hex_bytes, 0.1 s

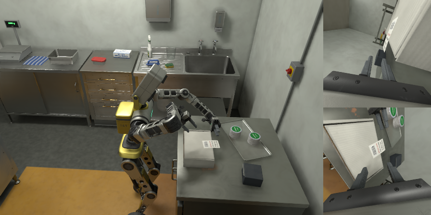R 199 1083 1249, 66 74 -13, 74 -67 -5, 56. L 411 1209 1342, 7 -4 -100, -7 100 -5, 26. Base. Camera 1308, 0 59 81, 100 0 0

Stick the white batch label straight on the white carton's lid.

8008008008008008007E884284C8537D58A0846C3A800800800
